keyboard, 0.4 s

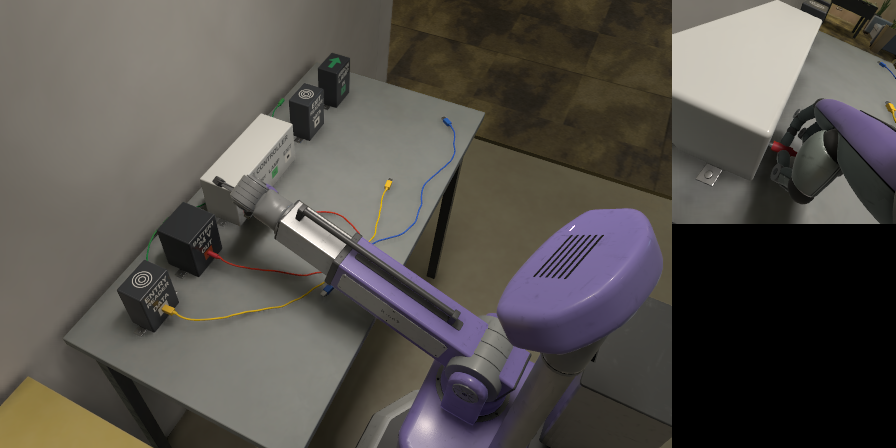R -210 1122 1004, -32 94 8, 49 9 87, 0, tips 17 37 104, 21 56 103, 7 33 70, -8 29 64, -17 31 56. Base. Camera 1156, 0 76 65, 100 0 0

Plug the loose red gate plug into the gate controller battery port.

> a3 f1 w2 thumb 2 5 -5 index 1 -6 -4
